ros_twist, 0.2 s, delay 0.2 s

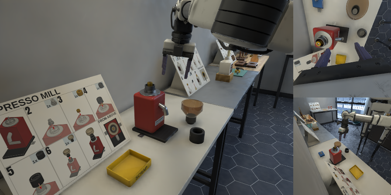R 742 -113 276, 13 -3 -99, -97 -20 -12, 77. Camera 524 583 471, 41 -83 -38, -90 -44 -1

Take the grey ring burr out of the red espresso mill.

twist: {linear: {x: 0.177, y: 0.005, z: -0.004}, angular: {x: 0.10, y: 0.23, z: -0.61}}
gripper: {position: 0.076}
